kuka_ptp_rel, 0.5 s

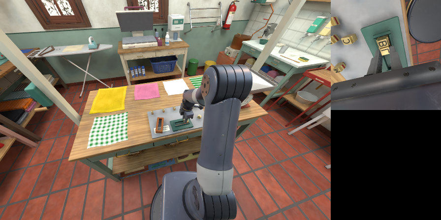R joints -5 39 91 0 50 78, 504 43 69, 1 0 -100, -96 -29 -1, 19. Torso joints 535. Base. Camera 20 158 699, 67 3 -74, 5 -100 0

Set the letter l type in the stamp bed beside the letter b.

PTP_REL {A1 0.06, A2 0.51, A3 0.05, A4 -0.01, A5 -0.53, A6 -0.06}
GRIP(12.1)
